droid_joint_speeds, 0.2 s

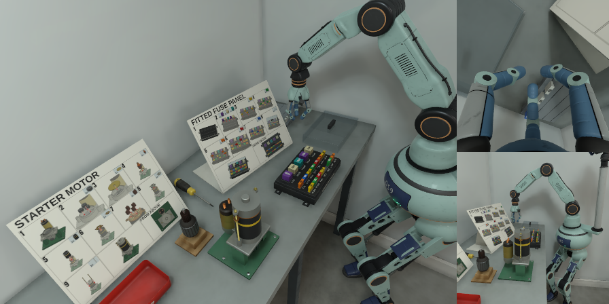R joints 52 26 100 10 48 -18, 286 -398 90, -1 0 -100, 76 -65 -1, 26, tips 0 -21 146, 19 11 147, -18 10 147. Torso joints 207. Base. Camera 687 688 774, -5 -80 -60, -99 14 -10

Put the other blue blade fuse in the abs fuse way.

[0.41, 0.46, -0.75, 0.04, 0.36, -0.47, 0.81, 0.000, 0.000, 0.000, 0.000, 0.000, 0.000, 0.000, 0.000, 0.000, 0.000, 0.000, 0.000, 0.00]
